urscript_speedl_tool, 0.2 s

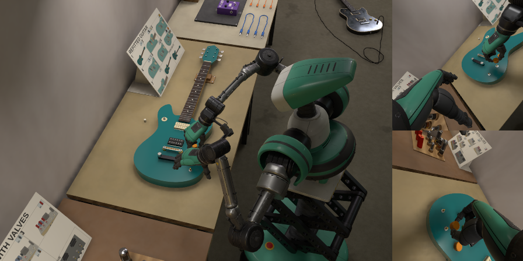R -37 1285 1075, 1 100 2, -87 2 -49, 9, tips 15 30 124, 15 63 125, 7 45 62, -10 43 56, -22 42 51. L -38 1143 861, 0 100 0, 83 0 -55, 96, tips 15 12 123, 21 -106 124, 4 -106 125, -13 -107 122, -28 -104 102. Base. Camera 1400, -2 74 68, 100 3 0

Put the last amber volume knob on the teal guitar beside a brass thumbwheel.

speedl(in_tool([0.007, 0.007, 0.059, 0.00, 0.00, 0.00]), a=5) # right
rq_move(255) # right
set_thumb([0.000, 0.000, 0.000]) # right
set_index([0.000, 0.000, 0.000]) # right
set_middle([0.000, 0.000, 0.000]) # right
set_ring([0.000, 0.000, 0.000]) # right
set_little([0.000, 0.000, 0.000]) # right
speedl(in_tool([0.000, 0.000, 0.000, 0.00, 0.00, 0.00]), a=5) # left
rq_move(0) # left
set_thumb([0.000, 0.000, 0.000]) # left
set_index([0.000, 0.000, 0.000]) # left
set_middle([0.000, 0.000, 0.000]) # left
set_ring([0.000, 0.000, 0.000]) # left
set_little([0.000, 0.000, 0.000]) # left
set_base([0.000, 0.000, 0.00])
